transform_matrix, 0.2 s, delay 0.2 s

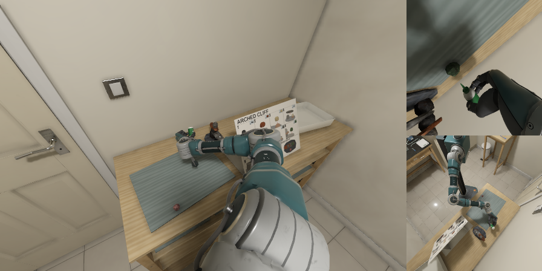R 514 -592 95, 13 -98 -15, 84 19 -50, 25, tips 15 26 124, 24 66 125, 6 66 125, -11 43 56, -22 42 51. Base. Head -57 41. Camera 99 -77 670, 40 -63 -66, -84 -54 0
matrix: -0.520 0.845 0.127 0.514 0.067 0.189 -0.980 -0.592 -0.852 -0.501 -0.155 0.095; gripper: 0.025; thumb: 0.015 0.026 0.124; index: 0.024 0.066 0.125; middle: 0.006 0.066 0.125; ring: -0.011 0.043 0.056; little: -0.022 0.042 0.051
base: 0.000 0.000 0.000
head: -1.000 0.720

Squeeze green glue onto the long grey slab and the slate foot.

matrix: -0.518 0.846 0.129 0.514 0.069 0.192 -0.979 -0.592 -0.853 -0.498 -0.157 0.094; gripper: 0.010; thumb: 0.016 0.037 0.122; index: 0.022 0.060 0.123; middle: 0.006 0.061 0.124; ring: -0.011 0.044 0.055; little: -0.021 0.042 0.051
head: -0.998 0.720
